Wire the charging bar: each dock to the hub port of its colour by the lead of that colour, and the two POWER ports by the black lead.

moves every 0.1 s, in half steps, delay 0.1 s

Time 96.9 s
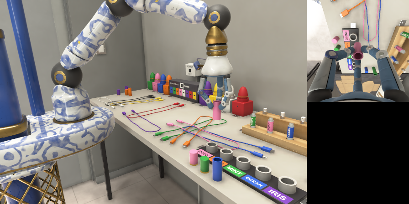C515 R546549410500600500600500501020t500482647i517507648m485508647e476466445

R483504393
R485506393
R489512393t500504500i495501498m503499500
R495524400t500506499i493501496m504498499
R501540406t500508499i490500495m506497498
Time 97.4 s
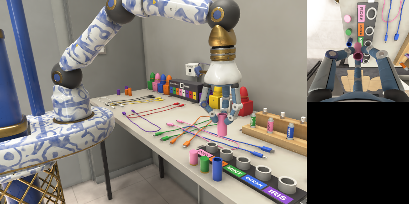C515 R543550385500600500600500501019t500483647i516508648m485509647e478473432

R503564430t500509498i488497494m509495496
R504580456t500508497i487494494m512494494
R505570480t500508496i486490494m516492492
R502546494
R500522500
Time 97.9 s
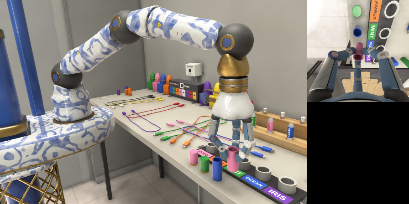C515 R543567368500600500600500501019t500485648i514511647m483509648e483489420

hold
Rt500500498i498495498m506498497
R500500500t500501497i497493497m509497496
R500502500t500502496i495491496m512496495
R500508502t500505496i491492495m513495494
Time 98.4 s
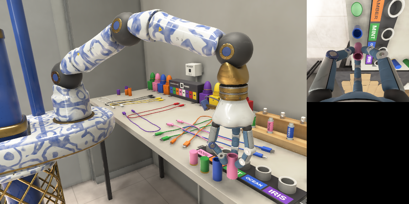C515 R543569368500600500600500501020t500482647i517508648m484509647e483489420

R500516502t500508496i487494493m513494493
R500522502t500512497i483497492m513493493
R500526500500500502500
R500524500t500504501i494502499m500499500
R500518500t500505501i492501499m501497500
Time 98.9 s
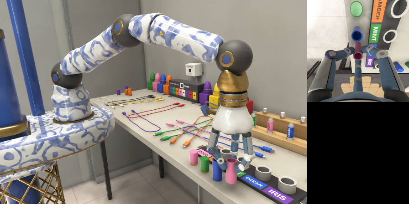C515 R543574368500600500600500501019t500483647i517508647m486509647e484492420

R500512500t500506500i489500498m503496499e506506504
R500508500t500507497i487497496m507494497e506506504
Rt500508495i487493494m511493495
Rt500507493i489488492m516493492
hold
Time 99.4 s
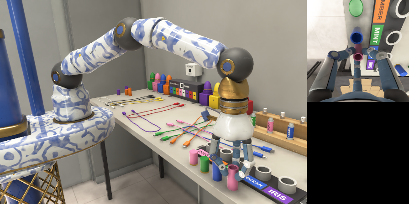C515 R543577368500600500600500501019t500484647i513512648m481508648e485493420

hold
R500502500
Rt500503502i498498499m506501499
R500502500t500505502i497497498m509501498
Rt500508502i496497498m512501497
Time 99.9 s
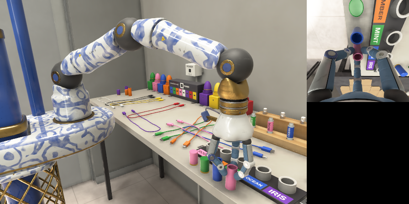C515 R543577368500600500600500501020t500482647i516509648m484509648e485493420

Rt500510499i493496496m513498495
Rt500510496i489495495m514495494
Rt500494498i503502498m498503498
Rt500484497i512507498m488506498
Rt500486495i511507497m488505497
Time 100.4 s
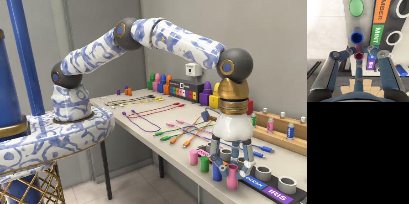C515 R543577368500600500600500501023t500483648i519510647m486513647e485493420

Rt500481497i515509499m485506499
Rt500486500i507505501m489503501
Rt500493502i503502502m493501502
Rt500500501i499500501
hold
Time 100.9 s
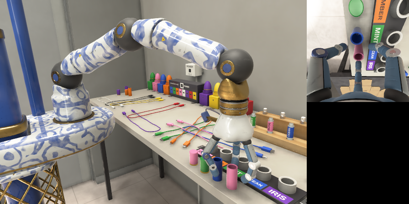C515 R543577368500600500600500501059t500462646i532518647m469519647e485493420

Rt500502500m500499500
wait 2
R500486500t500501500i499500500
R500470500
R500454500
R500448500
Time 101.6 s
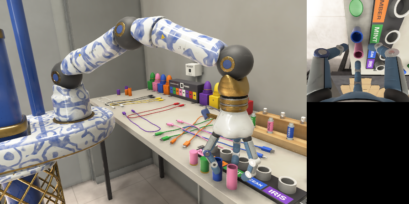C515 R543574368500600500600500501056t500464646i531518647m468518647e484492420

R500454502
R500470502
R500484500
hold
R500500500
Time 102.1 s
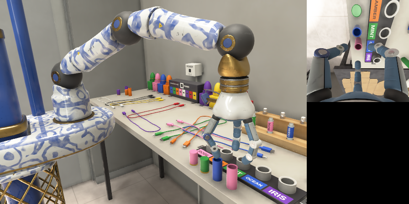C515 R543565368500600500600500501056t500464646i531518647m468518647e483488421

hold
Rt500510500
Rt500520501
Rt500530492
Rt500536479
Rt500535472
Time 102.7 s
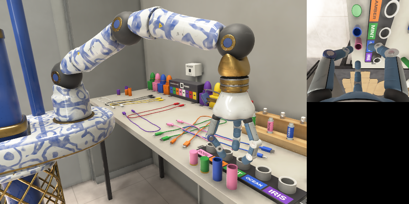C515 R543565368500600500600500501039t500489643i531518647m468518647e483488421

Rt500528474
Rt500521477
hold
Rt500505489
hold
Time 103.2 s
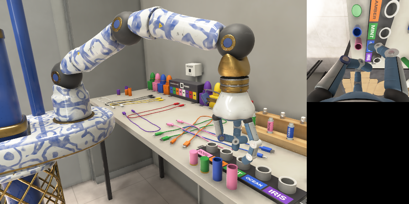C515 R543565368500600500600500501051t500528608i531518647m468518647e483488421

Rt500500496
Rt500500497
hold
Ri492495500m509495500
Ri487492500m513492500
Rm512493500
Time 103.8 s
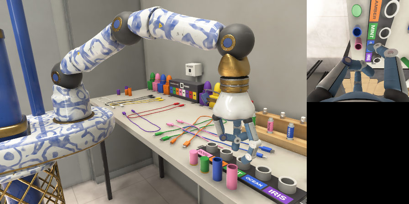C515 R543565368500600500600500501046t500528601i528516647m472516647e483488421

Rt500500501
hold
Rt500500502
Rt500500501
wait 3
R493508512
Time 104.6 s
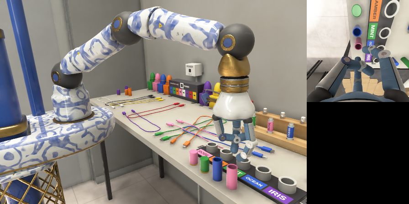C515 R543565368500600500600500501031t500529602i518510647m482510647e483488421

R485508527500498498500
R472474551500496496500
R460434572500496494500
R459424594500496494500
R467438609502494494500
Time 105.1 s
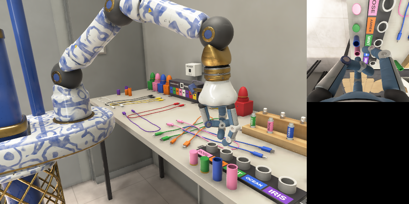C515 R536556384504600499600496504031t500528602i518510647m482510647e474468433

R474454619502492494500
R478466623502492494500
R480476627502494494500
R484482631502494492500
R486488631502492492500
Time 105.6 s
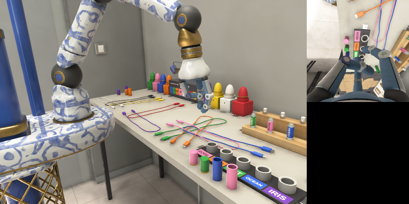C515 R530548416511599500599489511031t500529602i518510647m482510647e458451450

R488490630502490492500
R492494628502490492500
R494496632504492492500
R500498632504492492500
R504500628502490490500
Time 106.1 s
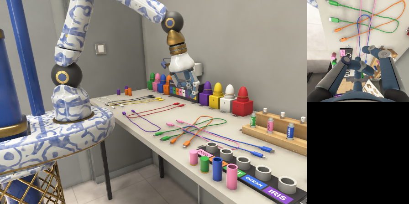C515 R528546448518598503597482518031t500529602i518510647m482510647e448446458

R506502628502490490500
R504502630504490492500
R498504630504490492500
R490508630504492490500
R482510629504492490500
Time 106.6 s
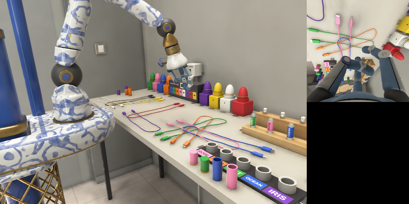C515 R528547485526596507593473526031t500528602i518510647m482510647e444444468

R480512629504490490500
R484518627504490492500
R490524626504492492500
R500534624502492492500
R506544620502492492500
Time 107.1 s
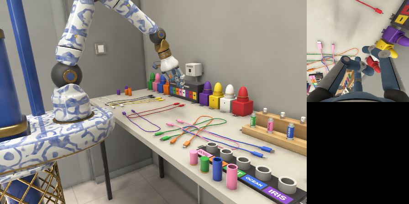C515 R525553519533594512588465532031t500529602i518510647m482510647e446448480

R515558613504492492500
R519570603504494492500
R522582591504494492500
R520586577502494492500
R514572545502496494500
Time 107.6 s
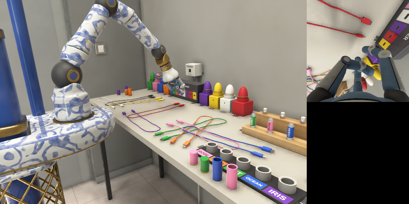C515 R529572546537591516584460536031t500529602i518510647m482510647e456462500

R505554516
R502528500502498498500
hold
hold
hold
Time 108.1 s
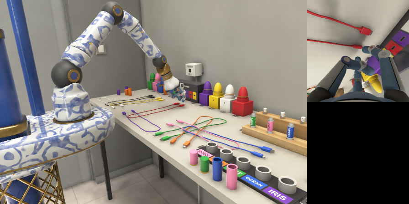C515 R530579548538591517583458537031t500529602i518510647m482510647e458466504

R500508498500496500500
R502520498500490500500
R502528496500486500500
R502532496500486500500
R500528496500490500500
R500522500
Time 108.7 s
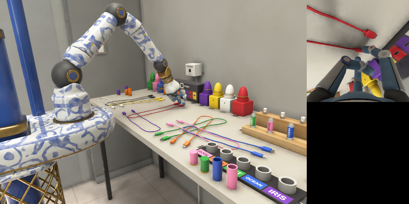C515 R530586548537591521579458545031t500528602i518510647m482510647e463469503

R500514500
hold
R500510500i501500501
hold
Rm500499500
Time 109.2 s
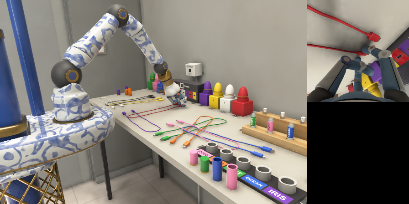C515 R530587548537590521578457545031t500529602i518511646m482511647e464470503

Ri502499501m500498500
Ri502498502
R500504500
R498500502500498502500
R498500502i501500500m501500500
Ri502499499
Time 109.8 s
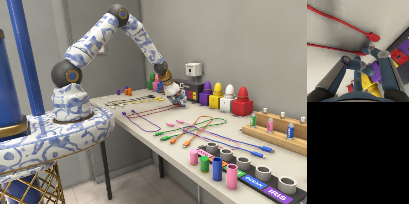C515 R530587548536591522578458546030t500529602i517511647m482510647e464469502

Ri503499498m501501500
Ri504499498
Ri502500500
Ri500501501
R500498500i498501501
Rm499500500
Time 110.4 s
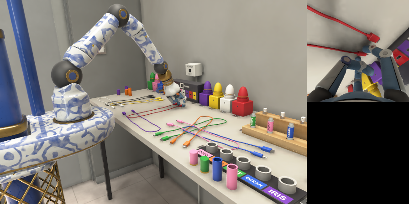C515 R530587548536591522578458546032t500529602i520511646m482511647e464469502

hold
hold
Ri492495500m508495500
Ri482490494m518489493
Ri482489493m519489492
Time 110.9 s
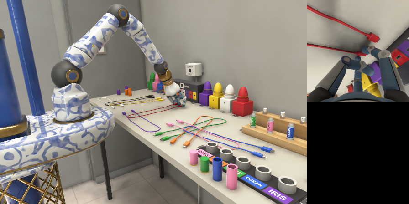C515 R530586548536591522578458546022t500529602i512507646m488507646e464469502

Ri484491491m521488487
Ri478491486m523490484
hold
Ri478495487m521495486
hold
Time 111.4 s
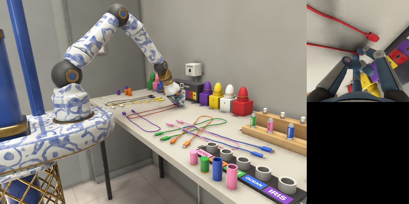C515 R530586548536591522578458546016t500529602i510500644m490500644e464469502

hold
R500488500
R500474500
R500470500
R500478498
R500488500
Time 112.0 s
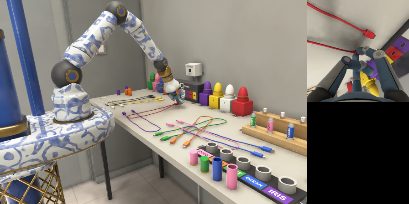C515 R530581548536591522578458546016t500529602i510499644m490499643e462466500

hold
R500498500
hold
R500496498
R496480496
R497460488
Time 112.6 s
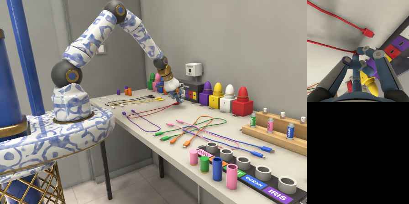C515 R530580548536591522578458546016t500529602i510499644m490499643e462466500

R514456461
R535464434
R552480416
R558494413500502500500
R558504413
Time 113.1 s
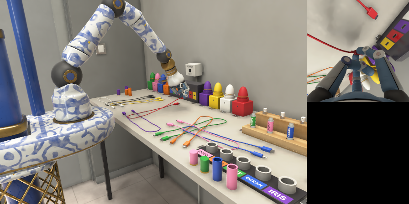C515 R538571533536591522578458546016t500529602i510499644m490499643e465460485

R560506413
R560508413
R560510413
R562510413
R564510415
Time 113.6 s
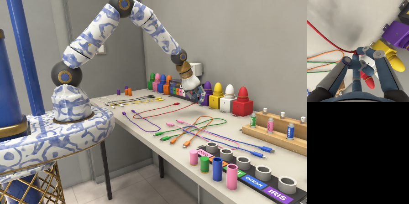C515 R554573510537591522578457545016t500529602i510499644m490499643e476465469

R566510417500500498500
R568512421
R573512435
R574512454
R561510481
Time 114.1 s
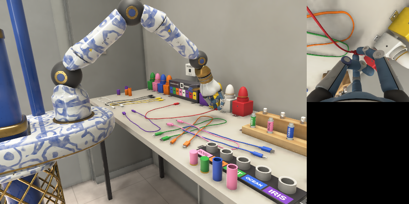C515 R572576491537590522578457545016t500529602i510499644m490499643e486476457

R542506504
R523504513
R514502511
hold
R502498502
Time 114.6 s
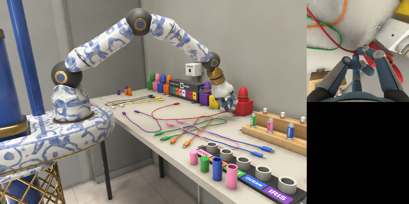C515 R581578491537590522578457545016t500529602i510499644m490499643e489482458

hold
hold
hold
R506490504
R512484507
R510488506500498500500
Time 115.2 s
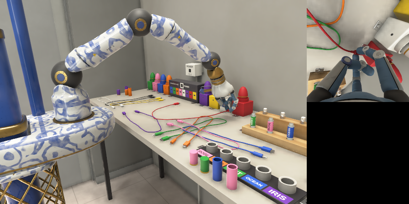C515 R582576491538590522578457545016t500528602i510499644m490499643e490482459

hold
hold
hold
R508498504
R514496507
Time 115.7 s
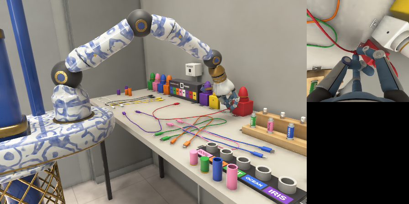C515 R583575492537590522578457546016t500529602i510499644m490499643e490483459

R514498509
R514498509
R512500507
R512500507
R512500509
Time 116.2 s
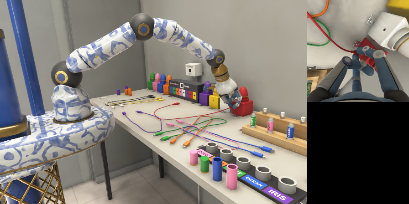C515 R587575494537590522578457546016t500528602i510498644m490499643e492486461

R512500509
R514500509
R512500509
hold
R506500504
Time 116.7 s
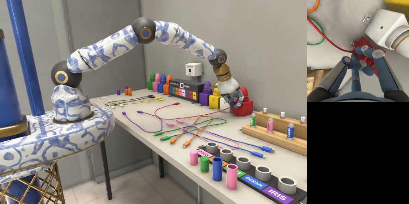C515 R589575496537590522578457546018t500529602i510495642m490495642e493489462

hold
R504500502
Ri501503500m501503499
Ri513507501m489506499
Ri511507499m489507499
Ri513508501m488507500
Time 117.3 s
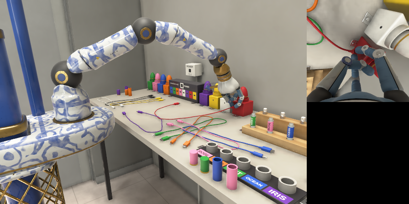C515 R589575496537590522578457545019t500528602i512497642m489497641e493489463

Ri505508503m495508504
Ri499507504m501507505
Ri495505503m504505504
Ri495502502m504503502
Ri493504502m503501501
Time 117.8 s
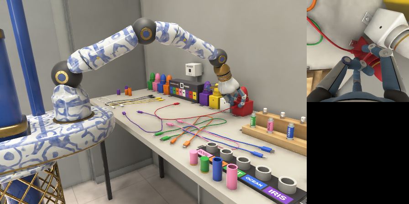C515 R589575496537590522578457546031t500529602i520507646m481508646e493489463

Ri492505502
Ri491505501m503501501
Ri494506500m501500500
Ri499506499
R500500498i502502500
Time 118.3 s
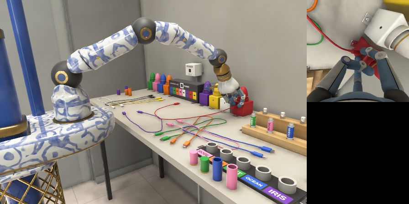C515 R589575496537590522578457546025t500529602i511509647m484509646e493489462

R483496485502500496500i504499500
R465494474504498492500i505497500
R469506478i505498499
R486522489i503501500
R498522498t500500499m500501500
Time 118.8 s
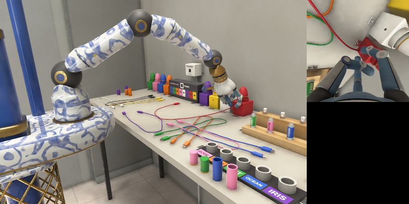C515 R584576492541588524576453545027t500529602i516507646m484509646e490483457

R498510498
Rt500500501i500501500
Rt500500501
hold
hold
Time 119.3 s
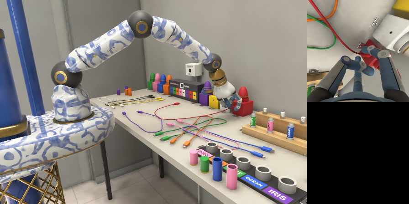C515 R584578492540588524576453546028t500529603i517509646m484510646e490483457

Rt500500499i497499500m503498500
hold
hold
Rt500500501i497499500m503498500
Ri497500500
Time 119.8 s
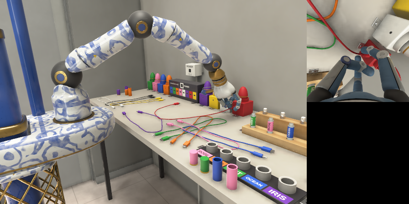C515 R584578492540588524576453546025t500529602i515508647m487508646e490483457

Ri496500500m503498500
hold
Rt500500499i497500500m503498500
Ri497499500
hold
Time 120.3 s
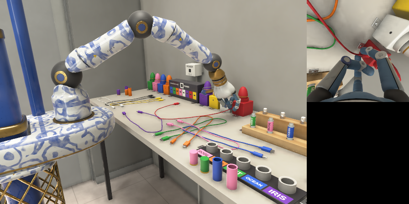C515 R584578492540588524576453546021t500529602i513508647m490505647e490483457

Ri497498500m503499500
Rt500499500
Ri492495498m504499499
R506498504i489494496m505499498
R510496508t500500501i487494495
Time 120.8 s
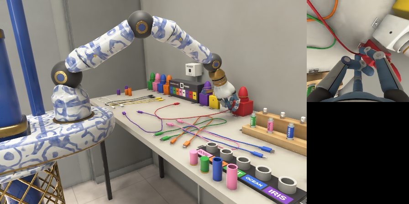C515 R584578492540588524576453546015t500528602i509503647m491504647e491484458

R512494509i488497494m505500498
R512494507i489502494m506504498
Ri492508495m508509498
R508498504
hold
